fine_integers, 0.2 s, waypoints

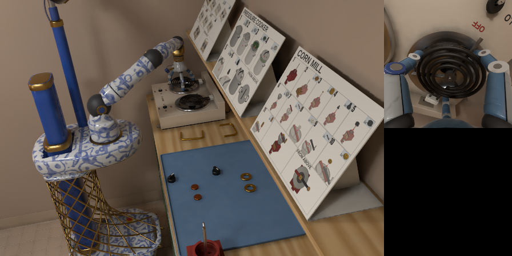R 500 390 100, 0 -1 -100, -1 100 -1, 118, tips 0 -60 149, 50 24 146, -78 37 141. Base. Camera 263 -1654 1034, 11 85 -52, 98 -18 -8
49979,39014,10010,106,-31380,154,11835,0,-5963,14872,4988,2366,14617,-7826,3729,14080,0,0,0

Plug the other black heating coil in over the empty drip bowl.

50052,38901,9979,148,-31323,14,10386,0,-1104,13884,-919,174,12897,717,-617,12554,-20,-13,4
